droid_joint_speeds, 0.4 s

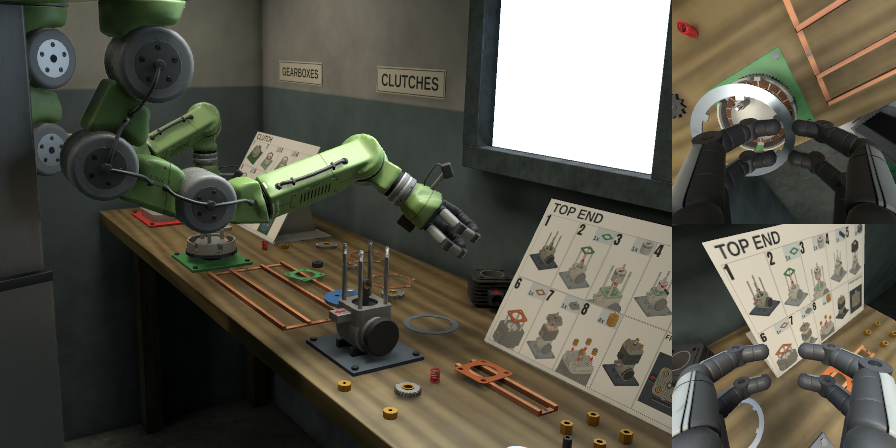R joints 17 -29 83 51 128 72 -71, 571 -468 197, 50 -63 -59, -79 -62 0, 28, tips 18 -22 130, 18 22 131, -18 22 131, -18 -22 130. L joints 12 -5 69 42 51 -135 84, 529 291 109, 1 0 -100, -71 -71 0, 10, tips 19 15 130, 18 -11 131, -18 -15 130, -18 12 130. Torso joints 729. Base. Camera -547 -1222 548, 69 68 -23, 70 -71 1

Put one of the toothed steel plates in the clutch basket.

[0.00, 0.00, 0.00, 0.00, 0.00, 0.00, 0.00, 0.78, 0.000, 0.000, 0.000, 0.000, 0.000, 0.000, 0.000, 0.000, 0.000, 0.000, 0.000, 0.000, 0.00, 0.04, -0.19, 0.02, -0.12, 0.17, -0.15, 1.00, 0.000, 0.000, 0.000, 0.000, 0.000, 0.000, 0.000, 0.000, 0.000, 0.000, 0.000, 0.000, 0.000, 0.000, 0.000, 0.000]
